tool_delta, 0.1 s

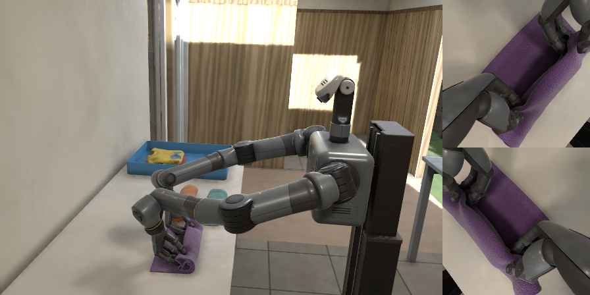R -106 760 1341, 84 53 -7, -53 81 -24, 9, tips 17 32 124, 24 57 125, 6 57 124, -13 51 121. L -114 762 1172, 85 53 -6, 49 -82 -30, 1, tips 17 -40 122, 25 -58 124, 6 -56 124, -13 -52 121. Base. Camera 1605, 1 30 95, 100 -3 0

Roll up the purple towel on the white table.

R500501500498499500491t504538482i498479491m500490496r500500500 L499499500503499500499t504471486i498519492m500508496r500500500 B500500500
